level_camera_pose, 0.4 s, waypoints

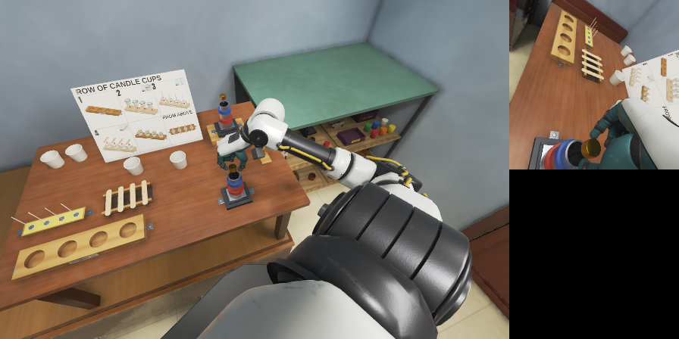R -70 543 433, 1 100 1, -100 1 8, 17, tips 15 25 124, 15 69 125, 6 44 71, -10 40 65, -21 39 59. Base. Head -45 52. Camera 721, 0 79 62, 100 0 0
R482636358501600501400501508017t500500500i500500500m500500500r500500500l500500500 B500500500 E500500

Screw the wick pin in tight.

R483636359500600500426500432017t499500500i500499500m500500503r500500501l501500500
